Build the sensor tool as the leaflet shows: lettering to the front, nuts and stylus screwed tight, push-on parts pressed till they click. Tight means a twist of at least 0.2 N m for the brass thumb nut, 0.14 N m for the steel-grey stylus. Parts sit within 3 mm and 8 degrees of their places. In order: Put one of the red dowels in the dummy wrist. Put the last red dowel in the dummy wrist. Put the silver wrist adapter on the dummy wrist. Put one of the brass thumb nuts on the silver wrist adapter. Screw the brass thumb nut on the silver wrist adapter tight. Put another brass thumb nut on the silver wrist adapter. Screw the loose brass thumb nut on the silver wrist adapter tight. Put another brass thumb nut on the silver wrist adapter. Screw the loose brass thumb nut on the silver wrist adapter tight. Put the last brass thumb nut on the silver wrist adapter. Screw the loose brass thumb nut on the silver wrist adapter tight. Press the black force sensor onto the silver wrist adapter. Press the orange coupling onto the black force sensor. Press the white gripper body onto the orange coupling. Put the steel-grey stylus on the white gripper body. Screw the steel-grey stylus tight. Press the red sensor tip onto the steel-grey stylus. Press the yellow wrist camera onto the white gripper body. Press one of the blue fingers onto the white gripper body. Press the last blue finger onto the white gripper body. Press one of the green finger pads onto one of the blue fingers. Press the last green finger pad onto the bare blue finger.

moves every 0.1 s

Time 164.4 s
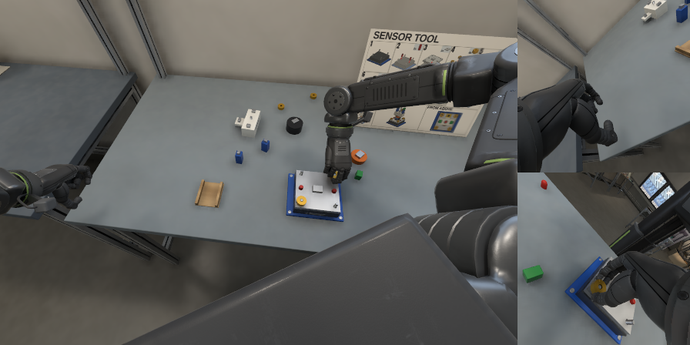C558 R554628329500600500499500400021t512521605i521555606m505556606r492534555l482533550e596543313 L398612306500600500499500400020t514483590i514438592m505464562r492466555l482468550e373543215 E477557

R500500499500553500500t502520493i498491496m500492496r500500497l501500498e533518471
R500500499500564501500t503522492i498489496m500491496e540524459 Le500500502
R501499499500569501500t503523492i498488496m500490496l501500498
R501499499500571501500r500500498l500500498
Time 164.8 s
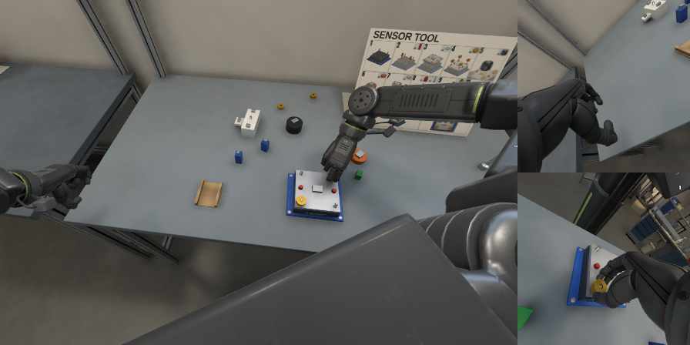C558 R553628329500600500437500422019t512523604i521554605m506555605r492533553l483533547e606548302 L398611305500600500499500400020t514483590i514438592m505464562r492466555l482468550e373543215 E477557

R501499499500572500500r500500498
R501499499500573500500r500500498l500500498
R501499499500573501500
R501499499501572501500r500500498l500501498
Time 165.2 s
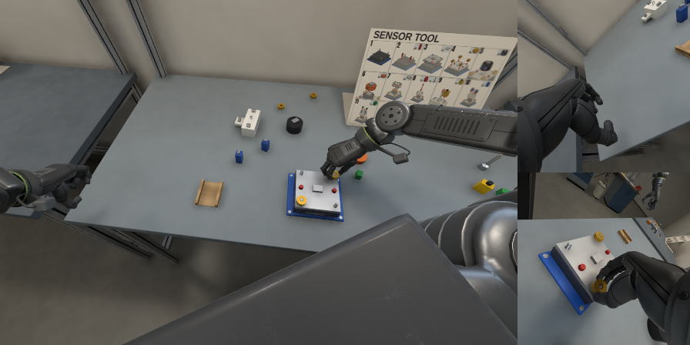C558 R554628329501600500401501489019t511523604i521554605m505555605r492533550l482533545e617552285 L398611306500600500499500400020t514483590i514438592m505464562r491466555l482468550e373543216 E477557

R501499499501569501500
R501499499501564501500
R500499499501560502500t505521493i497487496m499489496r500501498l500501499
R500499499501555502500
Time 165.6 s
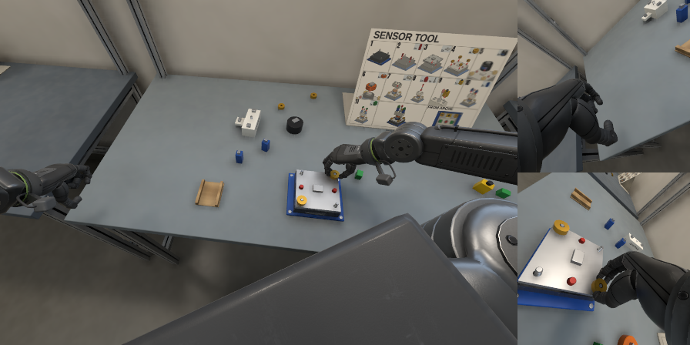C557 R554628330502600499417502556019t512524604i521555606m505556605r492534548l482534544e622552273 L398612306500600500499500400020t514483590i514438592m505464562r491466555l482468550e373543216 E477557

R499499499502550502500e502501491
R499499499502544501500e500499501
R499499499502531501500
Rt502520493i498485495r500501499l500501499
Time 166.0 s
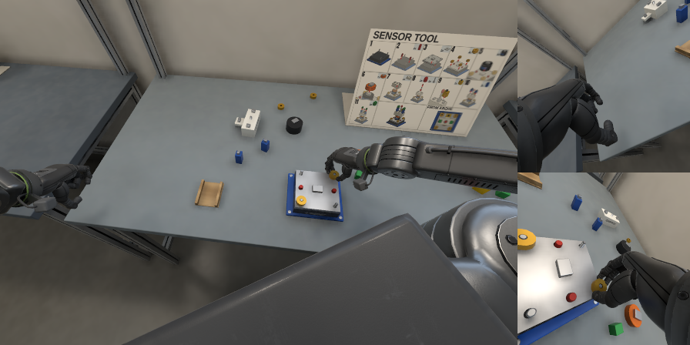C558 R554628329500600500449500586019t513524604i520555606m504555605r492534548l482535543e622552270 L398612306500600500499500400020t514483590i514438592m505464562r491466555l482468550e373543216 E477557

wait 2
R500499499
hold
Rt502516495i498490497m500492497r500501500
Rt500506499i499497499m500497499
Rt500499500i500501500m500501500r500499500
R500499499500499500500t500499500i500501500r500499500
